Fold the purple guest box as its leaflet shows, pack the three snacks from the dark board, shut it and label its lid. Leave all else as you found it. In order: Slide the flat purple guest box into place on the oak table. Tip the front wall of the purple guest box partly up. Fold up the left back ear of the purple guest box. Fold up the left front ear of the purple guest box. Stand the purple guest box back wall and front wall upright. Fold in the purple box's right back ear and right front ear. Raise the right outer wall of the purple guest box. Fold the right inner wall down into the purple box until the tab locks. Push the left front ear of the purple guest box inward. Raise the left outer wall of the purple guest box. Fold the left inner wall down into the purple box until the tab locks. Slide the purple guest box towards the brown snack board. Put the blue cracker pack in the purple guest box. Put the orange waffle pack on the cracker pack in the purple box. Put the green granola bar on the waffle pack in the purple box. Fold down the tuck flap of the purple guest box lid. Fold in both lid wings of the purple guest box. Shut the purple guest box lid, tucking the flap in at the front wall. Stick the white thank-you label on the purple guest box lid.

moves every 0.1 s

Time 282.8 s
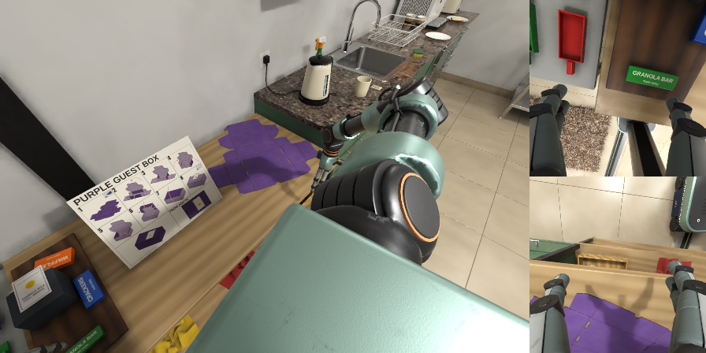C549 R559677404500600500445500416126t500425646i512574647m488574647e572562350 L363673249500600500555500584126t500575645i512426647m488426647e429622205 E443549

R500498498 L500499499
E509501
E533504
R501498498 E567507
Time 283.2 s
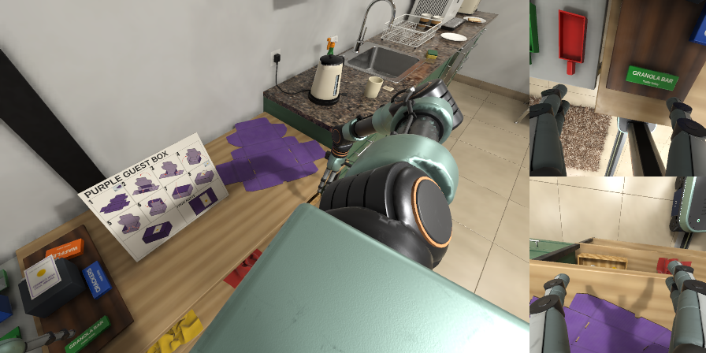C549 R572677399500600500439500421126t500425646i512574647m488574647e580562344 L365673259500600500561500579126t500575645i512426647m488426647e427622211 E448549

E599511
E621513
E630514
E623513
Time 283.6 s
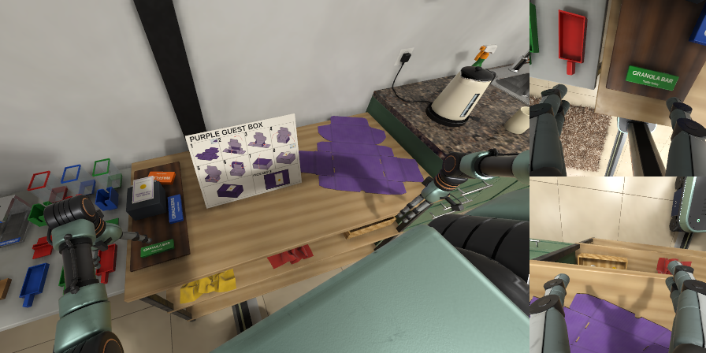C552 R644676344500600500408500460126t500425646i512574647m488574647e625561291 L395672322500600500592500540126t500575645i512426647m488426647e426621249 E477552

E599511
E563507
hold
hold
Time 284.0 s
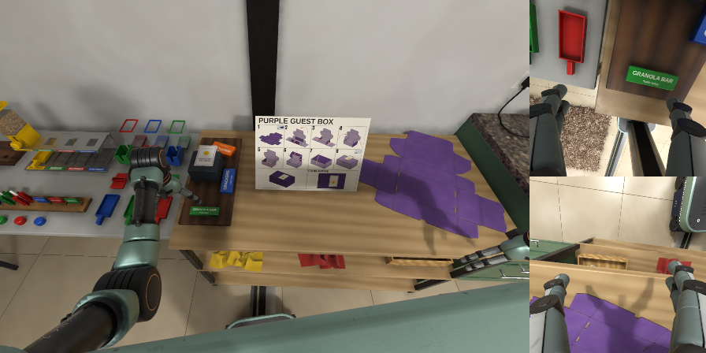C554 R669676301500600500401500486126t500425646i512574647m488574647e636560255 L423671347500600500599500514126t500575645i512426647m488426647e433620268 E492554

hold
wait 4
Lt500503499i500497499m500497499
Lt500512493i500488494m500488494
Lt500521486i500479487m500479487
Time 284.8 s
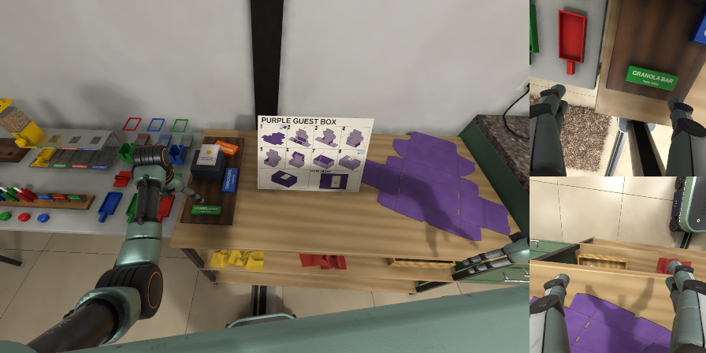C554 R670676298500600500401500488126t500425646i512574647m488574647e636560253 L424671348500600500599500512126t500579644i512422645m488422645e434620269 E493554

Lt500522482i500476484m500476484
Lt500516486i500482487m500482487
hold
hold
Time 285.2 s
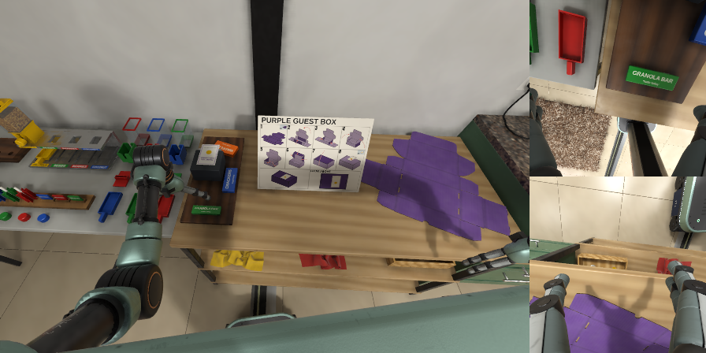C554 R670676298500600500401500488126t500425646i512574647m488574647e636560253 L424671348500600500599500512126t500600627i512400631m488400631e434620269 E493554

hold
hold
Rt500497498i500504498m500504498
Rt500488493i500513494m500513494
Rt500479486i500522487m500522487
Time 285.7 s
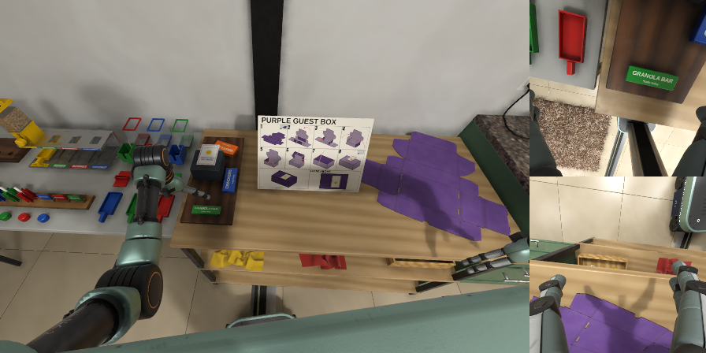C554 R670676298500600500401500488126t500418642i512581643m488581643e636560253 L424671348500600500599500512126t500602626i512398629m488398629e434620269 E493554

Rt500477483i500524484m500524484
Rt500483486i500517487m500517487
hold
hold
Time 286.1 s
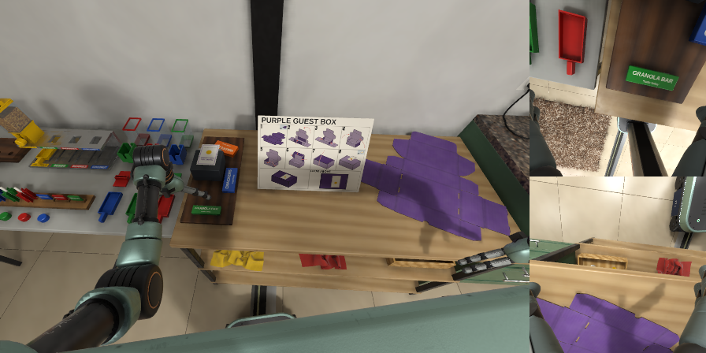C554 R670676298500600500401500488126t500399627i512601630m488601630e636560253 L424671348500600500599500512126t500602626i512398629m488398629e434620269 E493554

Rt500499499
L500499498t500498502i500503502m500503502
L504498495503507498500t500489510i500512508m500512508
L509496490507515495500t500488510i500513508m500513508
L511495487509520494500t500498501i500501501m500501501
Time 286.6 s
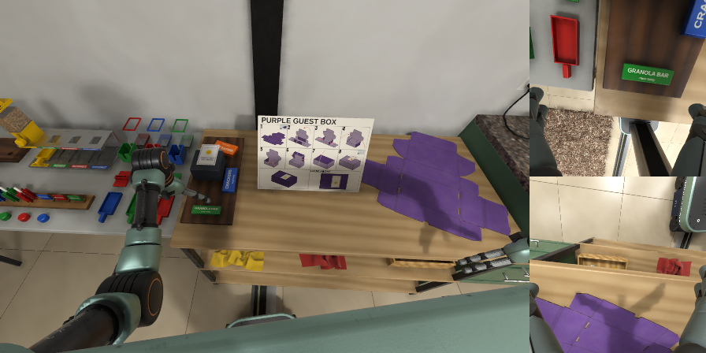C554 R670676298500600500401500488126t500398626i512601630m488601630e636560253 L427671346503600504600496501126t500594633i512407635m488407635e434623265 E493554

L512494487509521494500t500492504i500506503m500506503
L513495487509522493500t500499501i500504502m500504502
L513495487509523493500t500490506i500512506m500512506
L514495487510524493500t500482509i500517508m500517508
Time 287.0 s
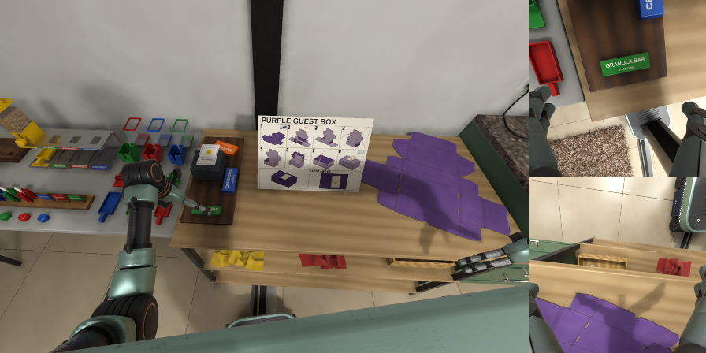C554 R670676298500600500401500488126t500398626i512601630m488601630e636560254 L433668341516598515594489468126t500589636i512413638m488413638e433627255 E493554

L515494487511525492500t500478510i500519508m500519508
L514494486510525492500t500507497i500494497m500494497
L514494486510525492500t500514494
L514495487510524493500
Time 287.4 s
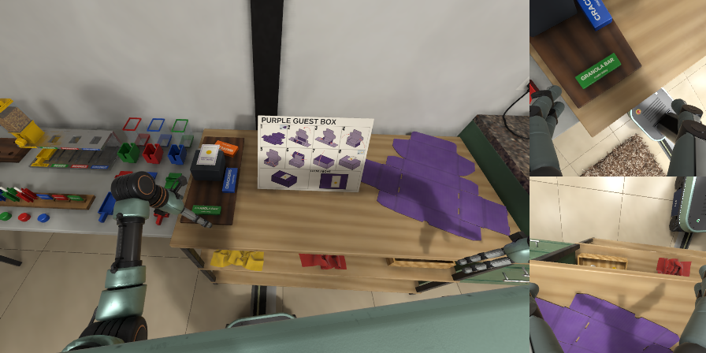C554 R670676298500600500401500488126t500398626i512601630m488601630e636560254 L440666336534592520574488433126t500584639i512417640m488417640e429628247 E493554

L514495487510523493500
L514495487510523493500i500498499m500498499
L513495488509523493500
L513495489509522493500
